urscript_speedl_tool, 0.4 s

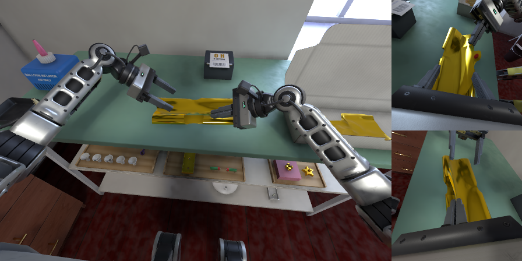R 62 365 369, -76 56 32, 2 -47 88, 2. L -83 341 416, 79 62 -2, -3 0 -100, 75. Base. Camera 404, 0 77 64, 100 0 0

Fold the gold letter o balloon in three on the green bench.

speedl(in_tool([-0.002, 0.000, 0.004, 0.01, 0.00, 0.02]), a=5) # right
rq_move(255) # right
speedl(in_tool([-0.051, 0.002, 0.045, 0.00, 0.00, 0.00]), a=5) # left
rq_move(90) # left
set_base([0.000, 0.000, 0.000])
